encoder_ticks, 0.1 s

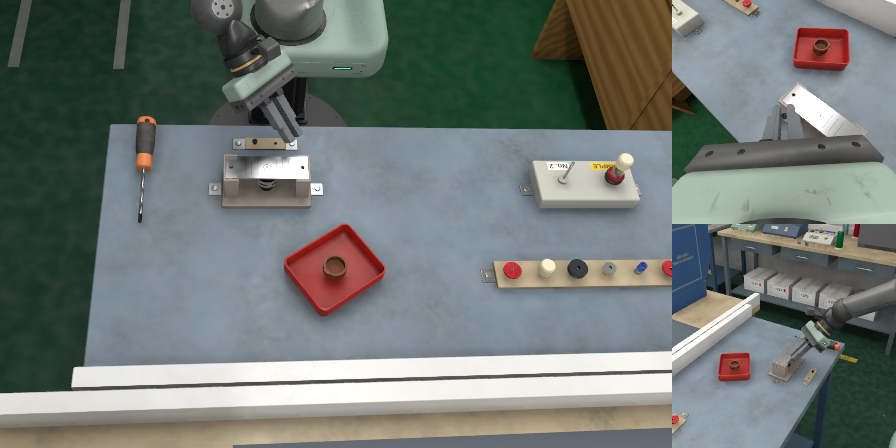R joints 21 5 0 122 60 50 74, 510 -25 100, 51 51 -69, 71 -71 0, 8. Torso joints 352. Base. Camera 1269 -106 1067, -51 13 -85, 7 99 10
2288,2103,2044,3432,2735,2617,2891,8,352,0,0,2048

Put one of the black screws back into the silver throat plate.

2265,2139,2060,3386,2739,2593,2922,0,352,0,0,2048
